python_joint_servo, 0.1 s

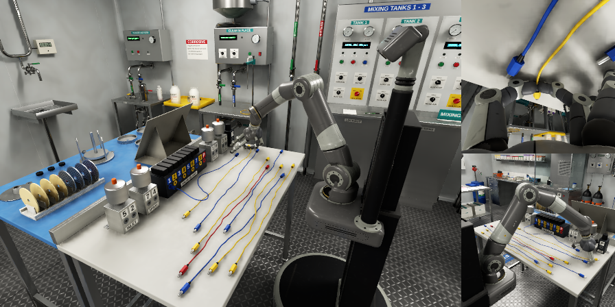R joints 19 26 -12 99 -12 42 -75, 609 -327 6, 24 -25 -94, 80 60 5, 0, tips 0 -14 158, 30 122 160, 0 8 161, -30 117 163. Torso joints 599. Base. Camera 48 1048 668, 41 -81 -42, -90 -45 -2
arm.servo_j([0.333, 0.450, -0.203, 1.732, -0.209, 0.733, -1.312])
arm.gripper.move(0.000)
arm.move_thumb(0.000, -0.014, 0.158)
arm.move_index(0.030, 0.122, 0.160)
arm.move_middle(0.000, 0.008, 0.161)
arm.move_ring(-0.030, 0.117, 0.163)
torso.move(0.599)
base.move(0.000, 0.000, 0.000)

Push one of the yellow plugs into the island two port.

arm.servo_j([0.317, 0.431, -0.212, 1.725, -0.234, 0.766, -1.307])
arm.gripper.move(0.001)
arm.move_thumb(0.000, -0.012, 0.157)
arm.move_index(0.030, 0.114, 0.166)
arm.move_middle(0.000, 0.003, 0.158)
arm.move_ring(-0.030, 0.109, 0.169)
